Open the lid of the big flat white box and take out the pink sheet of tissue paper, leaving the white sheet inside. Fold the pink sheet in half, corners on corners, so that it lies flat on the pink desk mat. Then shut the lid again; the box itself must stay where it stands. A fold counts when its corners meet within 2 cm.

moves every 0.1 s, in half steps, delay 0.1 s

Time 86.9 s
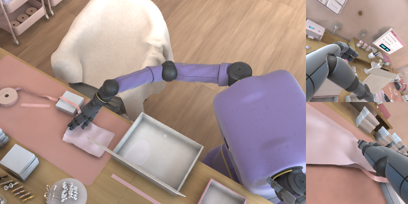C556 R453818434488599493415486449025t551588563i526629586m507629586e542789489 L593722320419523553547472584083t517511604i526408607m507408607e644762269

R535470570497510508500
R538480582495512510500
R535498588495512510500
R530512582495510508500
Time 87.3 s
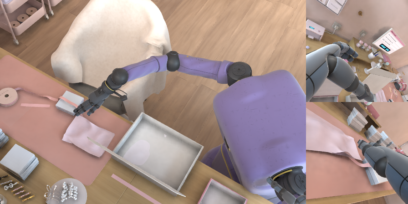C556 R460812450481598491412479457026t551588563i526630585m507630585e550791508 L593722320419523553547472584083t517511604i526408607m507408607e644762269

R522516563495506506500
R512510541498504504500
R506504519
hold
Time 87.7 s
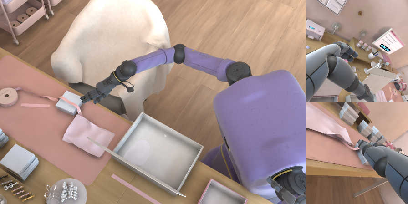C556 R464816462477597490411475462026t551588563i526630585m507630585e556793516 L593722320419523553547472584083t517511604i526408607m507408607e644762269

hold
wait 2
R502498500500500502500
R500498500
hold
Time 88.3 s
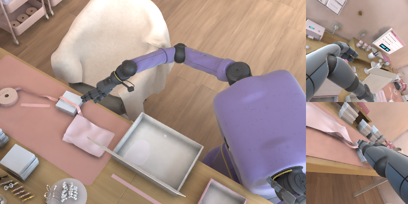C556 R464816462476597490411474462026t551588563i526630585m507630585e556793517 L593722320419523553547472584083t517511604i526408607m507408607e644762269

hold
hold
R502484500500500498500
R500468502500500496500e489482493
